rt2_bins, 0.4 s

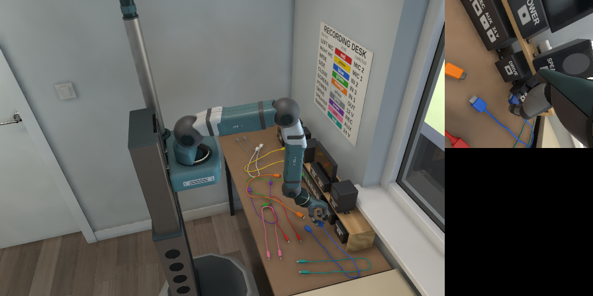R 535 -136 72, 6 -34 -94, 99 15 0, 7, tips 15 32 124, 15 63 125, 7 45 63. Base. Camera 39 -998 1219, 10 79 -60, 98 -20 -9

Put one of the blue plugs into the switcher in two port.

0 122 82 169 128 129 105 255 127 127 128 128 128 128 128 128 128 128 128 128
